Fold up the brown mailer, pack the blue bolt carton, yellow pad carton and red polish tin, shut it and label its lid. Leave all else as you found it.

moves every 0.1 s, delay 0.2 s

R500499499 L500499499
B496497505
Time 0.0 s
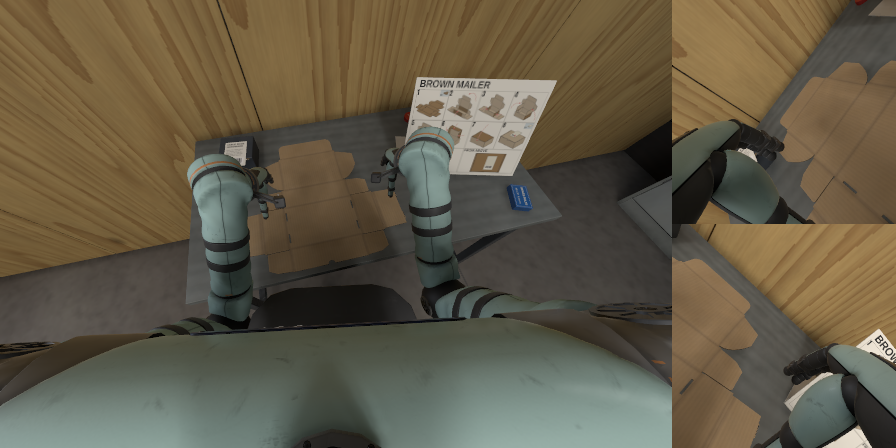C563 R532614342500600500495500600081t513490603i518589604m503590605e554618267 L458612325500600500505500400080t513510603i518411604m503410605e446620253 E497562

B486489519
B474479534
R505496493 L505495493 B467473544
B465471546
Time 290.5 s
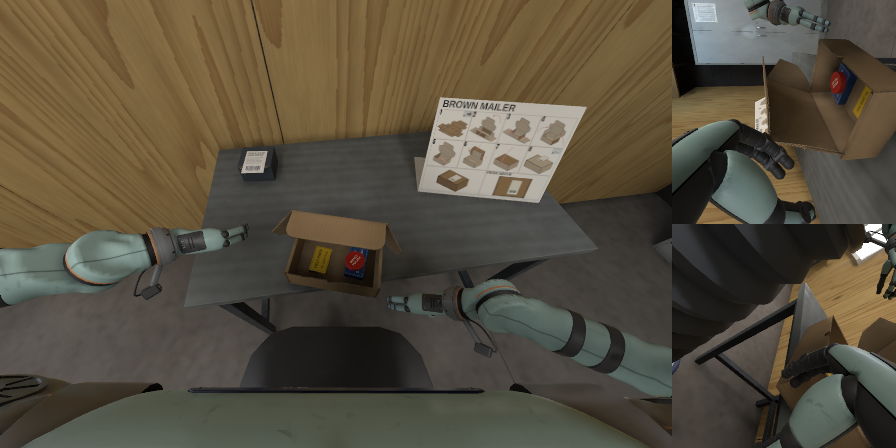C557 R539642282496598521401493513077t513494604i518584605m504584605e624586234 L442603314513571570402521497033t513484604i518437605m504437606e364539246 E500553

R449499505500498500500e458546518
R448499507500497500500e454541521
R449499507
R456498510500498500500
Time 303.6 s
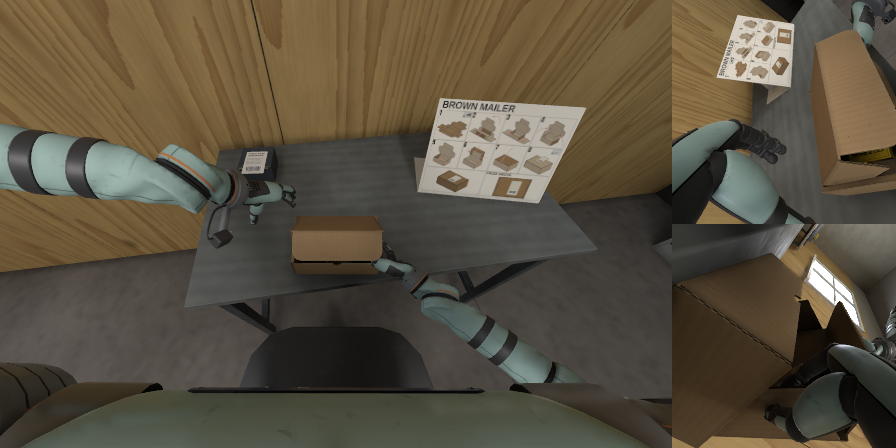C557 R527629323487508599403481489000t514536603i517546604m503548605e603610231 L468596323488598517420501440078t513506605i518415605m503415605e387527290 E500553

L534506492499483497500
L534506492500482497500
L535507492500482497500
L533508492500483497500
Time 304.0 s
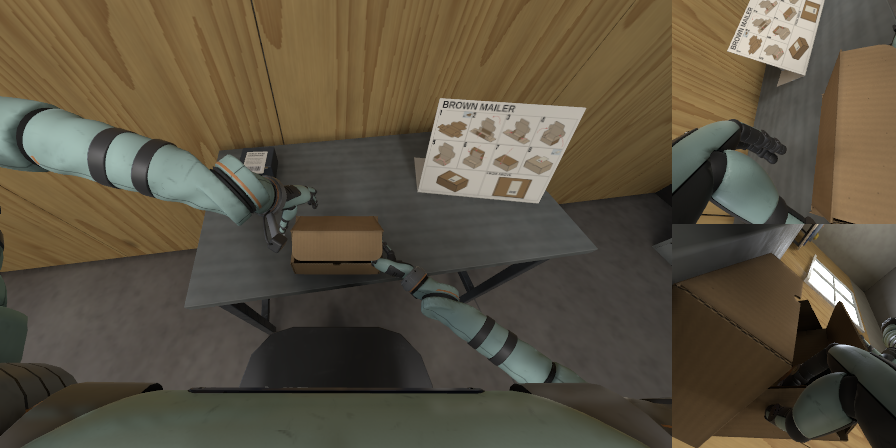C557 R527629323487508599403481489000t514536603i517546604m503548605e603610231 L482599320488599511438501421078t513506605i518415605m503415605e405531305 E500553

L527511493500485497500e544505516
L520514495499489498500
L511519497499494499500
L503521498
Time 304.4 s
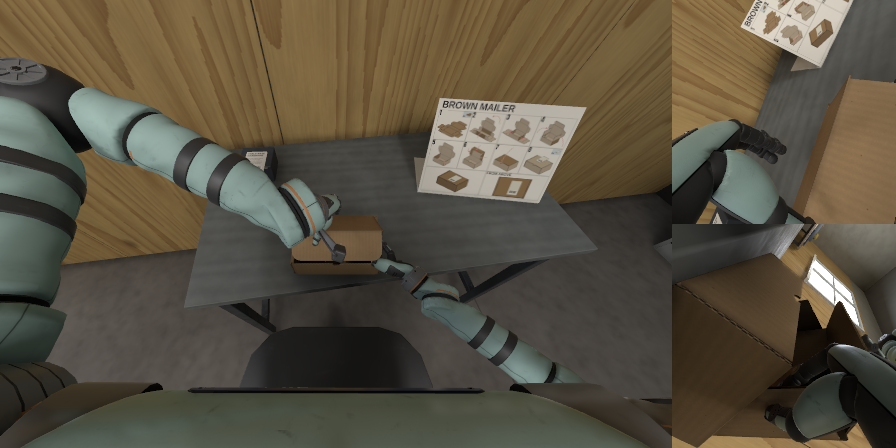C557 R526629323487508599403480489000t513536603i517546604m503548605e603610230 L495604318490599508459503409078t513506605i518415605m503415605e424534312 E500553

L499513498
hold
hold
L499499499
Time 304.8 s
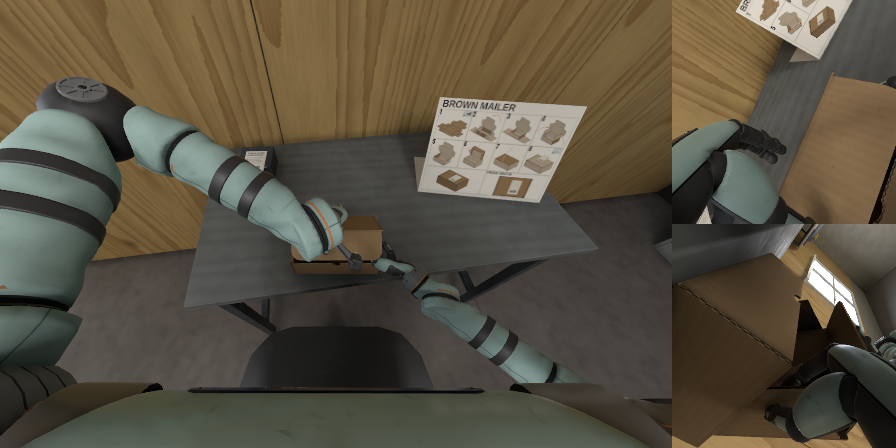C557 R527629323487508599403480489000t514536603i517546604m503548605e603610230 L497611317490599506463502407078t513506605i518415605m503415605e427539313 E500553

L499500499
L499502499
L499505499
L499507499
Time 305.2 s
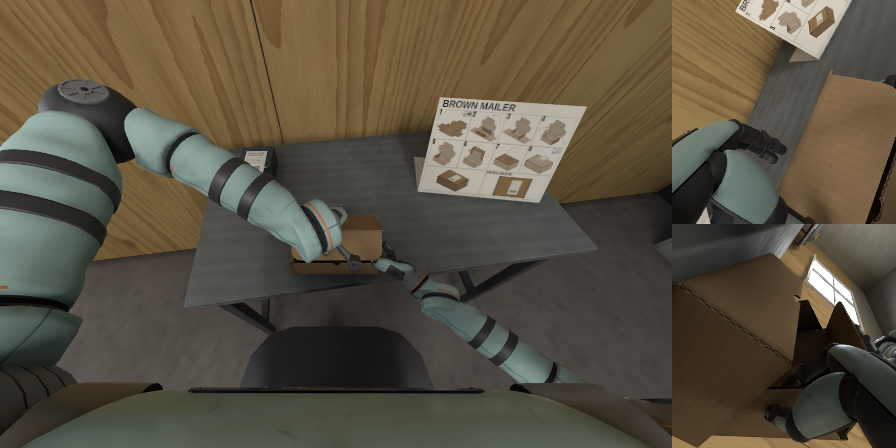C557 R527629323487508599403480489000t514536603i517546604m503548605e603610230 L497611317490599506462502407078t513506605i518415605m503415605e427539313 E500553

Rt505514494i500490496m501495498 L499507499
L499503499
hold
hold
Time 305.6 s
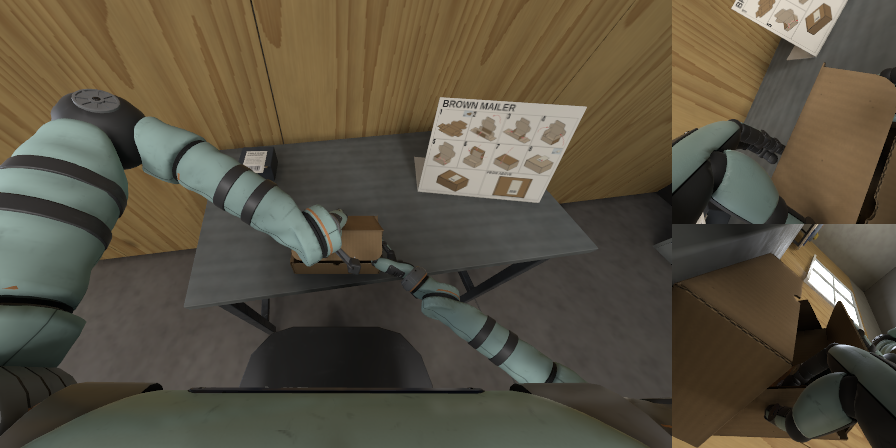C557 R527629323487508599403480489000t514535603i518545604m504548605e603610230 L497614317490599507462502407078t513506604i518415605m503415605e427542313 E500553

hold
hold
L498499499
Li500501500
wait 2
Rt502508497i499495498m500498499
Rt500499500i500499500m500499500
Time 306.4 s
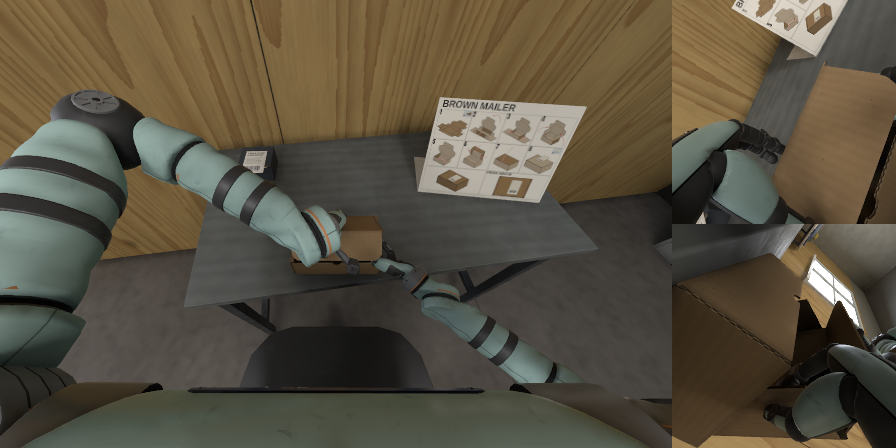C557 R527629323487508599403480489000t515535603i518545604m504548605e603610230 L497614317490599507462502407078t513506604i518415605m503415605e427542313 E500553

Ri500501500m500501500
Rt500499500i500502500m500502500
R499499500t501499500i500503500m500503500
Rt501498500i500503500m500503500
Rt500490500i500509500m500508500
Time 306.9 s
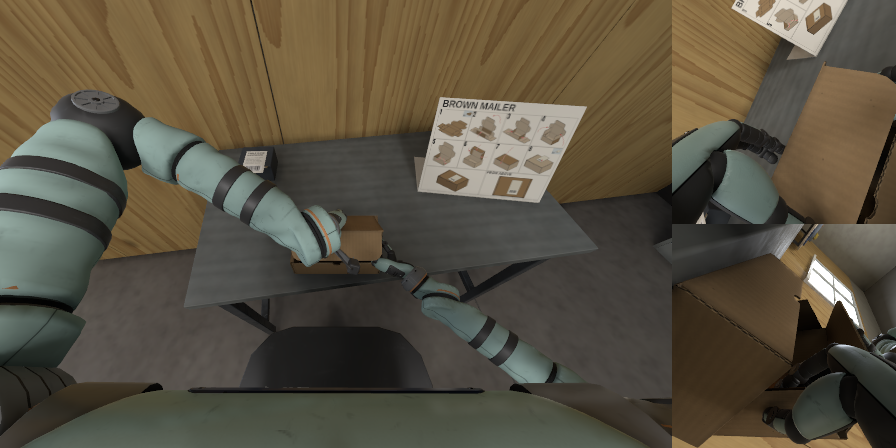C557 R527629323487509599403480489003t514533603i518547604m504549605e603610230 L497614317490599507462502407078t513506604i518415605m503415605e427542313 E500553

Rt499485500i500511500m500510500
Rt499486501i500510501 Li500502500
Rt499493501m499504500 Li500502501
hold
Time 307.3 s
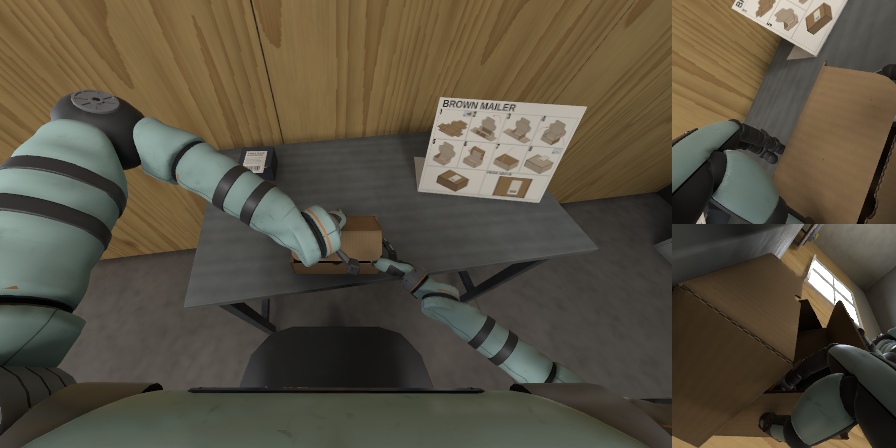C557 R527629323487509599403480489023t513522604i518556604m504558605e603610230 L497614317490599507462502407078t513506604i518415605m503415605e427542313 E500553

Rt500501500
R501498492
R503498480
R505499471
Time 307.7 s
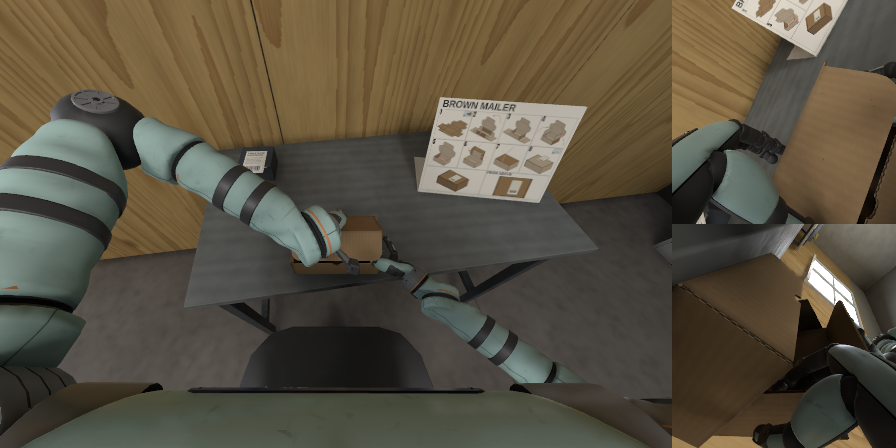C557 R527629323487508599403480489030t513518604i518560605m503560605e603609229 L497614317490599507462502407078t513506604i518415606m503415605e427542313 E500553

R506498469i499501500 Li500501500
R508497472499501499500t500494500i499506500m500506500
R511496477497501499500t500489500i500512500m500512500
R519494485492500498500t500484500i500516500m500516500
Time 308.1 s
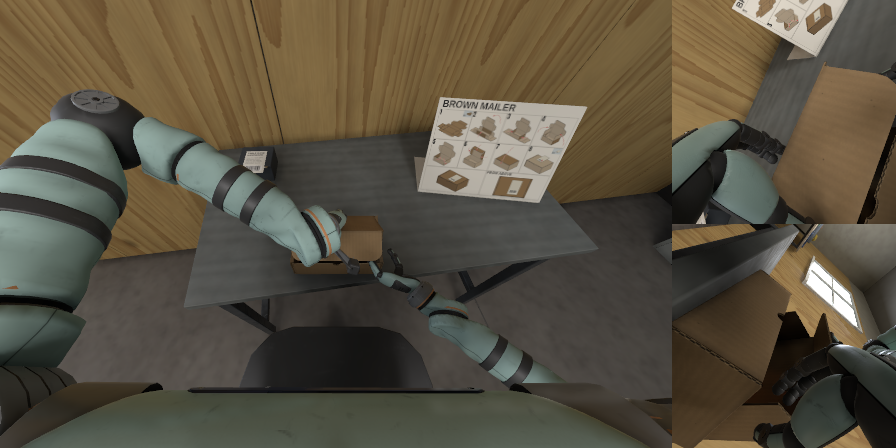C557 R529628311488509599402481490030t513518604i518561605m503561605e606606218 L497614317490599507462502407078t513506604i518415606m503415605e427542313 E500553

R529492494487500497500t500482500i500517500m500517500 Li500502500
R533491501484501496500t500486500m500513500
R531490505482502496500t500491500i500508500m500508500
R525491509482501497500
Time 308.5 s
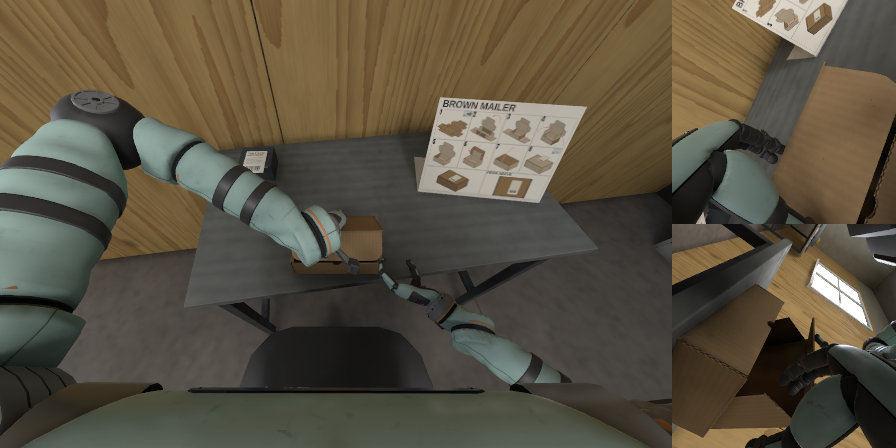C557 R540627306489525596402483493067t513500605i518580606m503579605e615595214 L497614317490599507462502407078t513506604i518415605m503415605e427542313 E500553

R518493513482500498500
R512494517482500499500e515482530
R508495521482500500500e512484536
R505496522482499500500 L499499499
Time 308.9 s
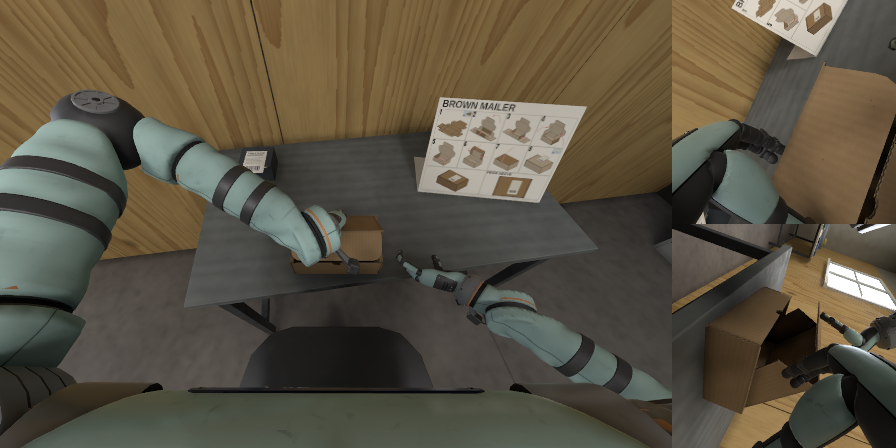C557 R550625311491551585401486498078t513494605i518585606m503584605e624585223 L497614317490599507462502407078t513506604i518416605m503415605e426542313 E500553

R504496522482499500500
R504496523481500500500
R504497524481500500500e501482542 Li500501501
R500497526482499500500
